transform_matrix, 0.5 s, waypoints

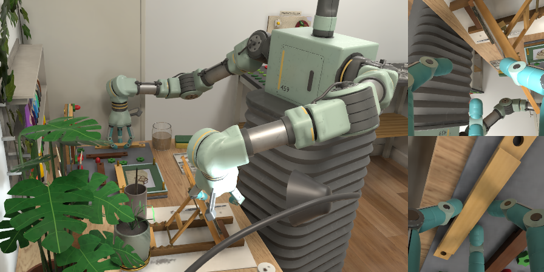R 423 -571 23, 0 1 -100, 40 91 1, 31, tips 0 -26 147, 20 12 146, -19 12 147. L 506 155 235, -49 -45 -75, 87 -35 -36, 61, tips 0 39 147, 33 -19 146, -33 -19 146. Base. Camera 1058 807 763, -55 -72 -42, -81 58 6
right matrix: -0.915 0.404 0.004 0.423 0.404 0.915 0.006 -0.571 -0.001 0.008 -1.000 0.023; gripper: 0.031; thumb: 0.000 -0.026 0.147; index: 0.020 0.012 0.146; middle: -0.019 0.012 0.147
left matrix: 0.095 0.867 -0.489 0.506 0.822 -0.345 -0.453 0.155 -0.561 -0.359 -0.746 0.235; gripper: 0.061; thumb: 0.000 0.039 0.147; index: 0.033 -0.019 0.146; middle: -0.033 -0.019 0.146
base: 0.000 0.000 0.000

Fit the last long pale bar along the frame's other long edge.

right matrix: -0.864 0.503 0.004 0.426 0.503 0.864 0.008 -0.549 0.001 0.009 -1.000 0.063; gripper: 0.010; thumb: 0.000 -0.018 0.144; index: 0.012 0.007 0.143; middle: -0.011 0.006 0.143
left matrix: 0.093 0.870 -0.484 0.506 0.818 -0.344 -0.460 0.156 -0.567 -0.353 -0.744 0.235; middle: -0.034 -0.020 0.146
base: 0.000 0.000 -0.001
